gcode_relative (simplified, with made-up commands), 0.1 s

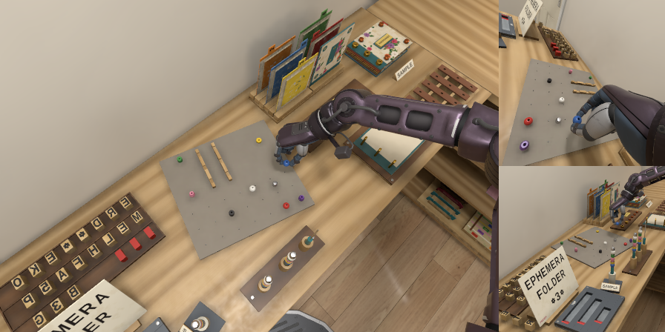R 533 -145 88, -17 11 -98, 52 85 0, 4, tips 13 27 104, 13 51 106, 6 37 57, -8 34 52, -18 34 47. Camera 269 70 737, 39 -18 -90, -37 -93 3

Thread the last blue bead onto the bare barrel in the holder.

G91 G1 X-20.0 Y2.9 Z12.9 A-0.1 B0.2 C3.5 S0.0
